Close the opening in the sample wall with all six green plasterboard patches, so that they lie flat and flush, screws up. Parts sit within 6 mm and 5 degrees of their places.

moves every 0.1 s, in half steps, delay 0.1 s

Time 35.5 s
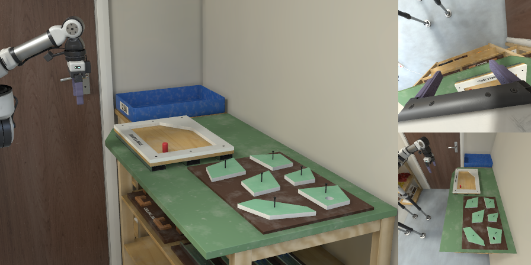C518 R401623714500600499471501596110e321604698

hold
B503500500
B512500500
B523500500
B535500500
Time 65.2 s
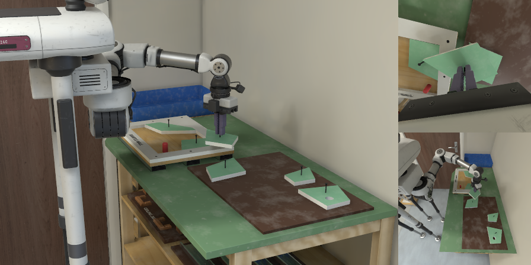C518 R516654720500600500580500439006e425590727

R441500596500452502500
R441500596500452502500
R443500593502454500500
R441502594502456500500
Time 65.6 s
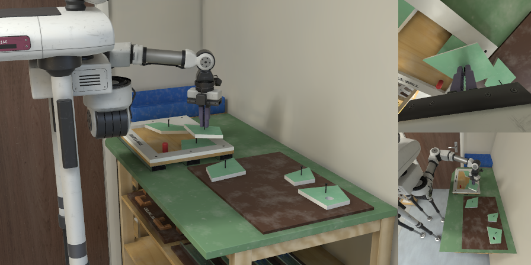C518 R503654741500600499596500472006e414590725

R443504593500466500500e476514497
R447512587500478500500e482522501
R458526569
R471532548502498502500
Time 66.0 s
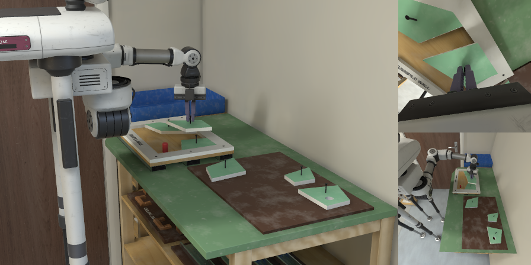C518 R491656761500600499600500498006e408593724

R484530527
R495524510
R498514502
R500508500
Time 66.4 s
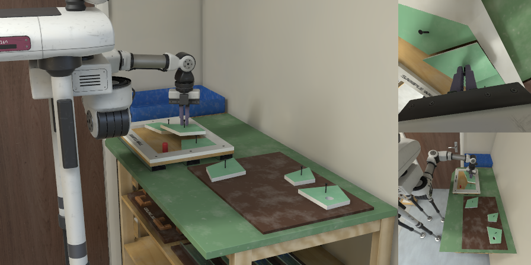C518 R486662768499600500600501499006e408596724

R500504500
hold
R502500498
hold
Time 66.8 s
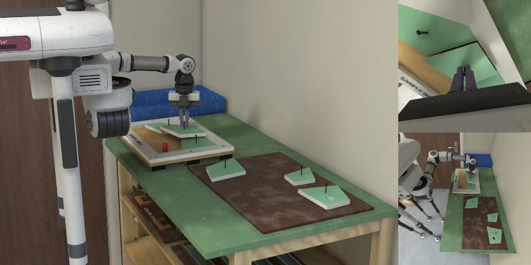C518 R486663768499600500600501499006e407597725

R500500500
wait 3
R502500500
R504504502
R502506502
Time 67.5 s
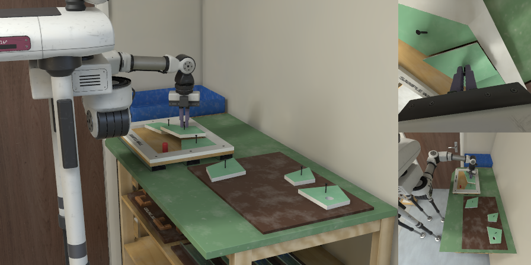C518 R487663768499600500600501499006e408597725

R500508500
R500510500
R500512500
R502512502
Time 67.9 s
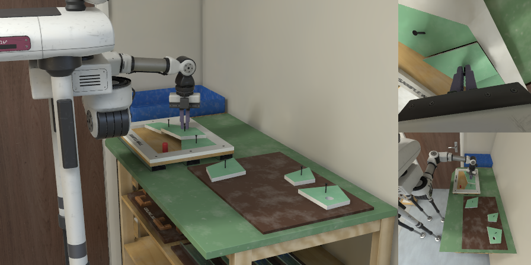C518 R487665768499600500600501499006e408598725

R502512504
R502508504
R500506500
R500504500
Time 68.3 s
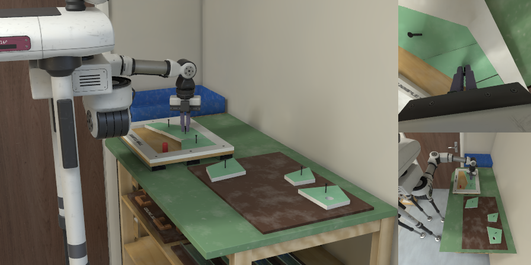C518 R487668769499600500600501499006e409599726

R500502500
hold
hold
R500502500500500500518
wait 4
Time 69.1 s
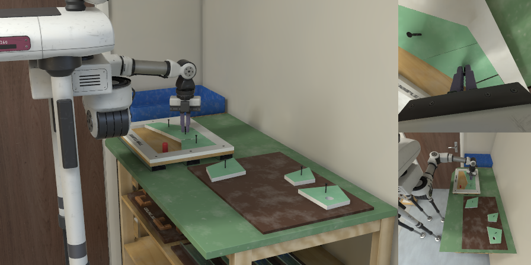C518 R487668769499600500600501499009e408599726

hold
R500486500
R500464500
R511450487
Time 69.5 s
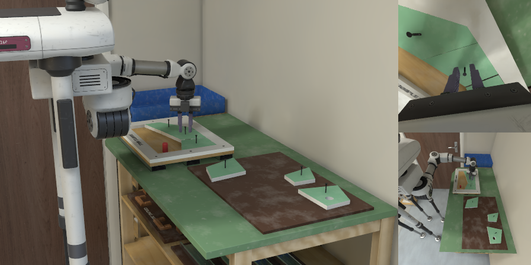C518 R487668769500600500600500499024e408599725

R534448464
R553460441
R564478426
R569492420
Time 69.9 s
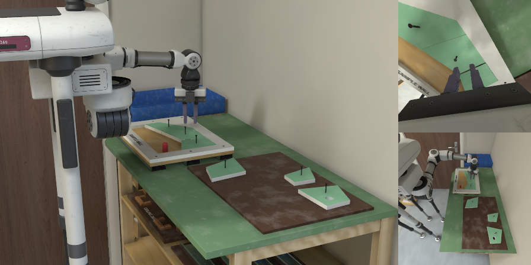C518 R494657762499600500600501499024e411593725

R569496420
R569498420500500498500
R571500418
R571500418
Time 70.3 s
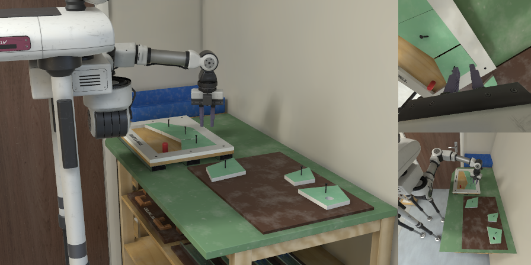C518 R509656744499600500600501499024e420590726

R569500420
R569500420
R569500420
R569500420
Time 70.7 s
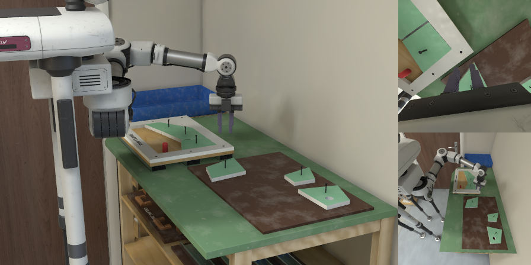C518 R524656726500600500600500499024e434588727

R569500420
R569500420e578504491
R569500420
R571500418
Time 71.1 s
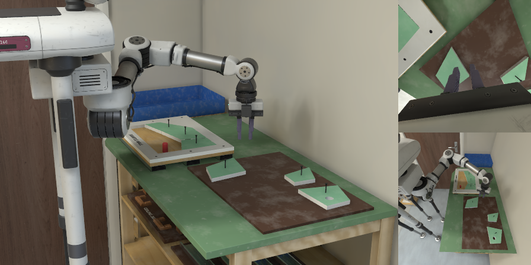C518 R539656708499600500600501499024e451587725

R571500418500500498500
R569500420
R569500420
R569500420
